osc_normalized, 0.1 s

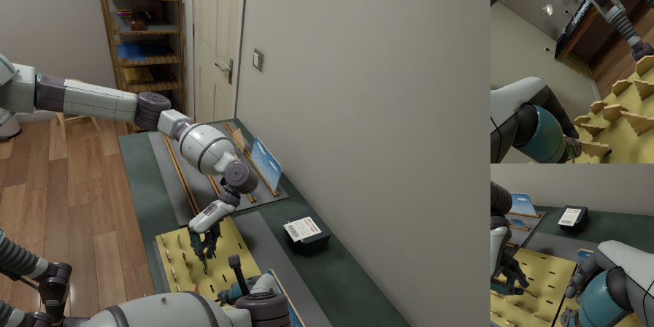R 747 -278 229, -53 39 -76, 82 45 -34, 19, tips 21 38 153, 30 78 154, 6 78 154. L 688 -98 118, 4 -41 -91, 88 45 -16, 0, tips 21 -48 153, 25 -68 155, 9 -55 79. Base. Camera 685 -618 881, 13 77 -62, 99 -10 9

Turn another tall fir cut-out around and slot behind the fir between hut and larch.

[0.000, 0.000, 0.000, 0.000, 0.000, 0.000, 0.67, 0.000, 0.000, 0.000, 0.000, 0.000, 0.000, 0.000, 0.000, 0.000, 0.003, 0.000, -0.014, 0.000, 0.000, 0.000, 1.00, 0.000, 0.000, 0.000, 0.000, 0.000, 0.000, 0.000, 0.000, 0.000, 0.000, 0.000, 0.000]
